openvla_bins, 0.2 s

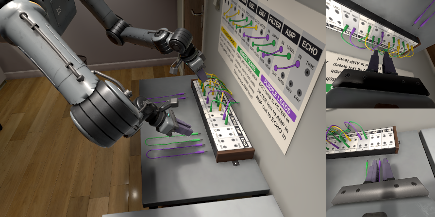R 90 79 863, 80 36 48, 19 61 -77, 16. L 167 -132 988, 49 55 67, -35 -58 74, 16. Base. Camera 729, -5 -78 -63

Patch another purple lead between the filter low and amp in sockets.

128 128 128 128 128 128 43 128 128 128 128 128 128 44 127 169 128
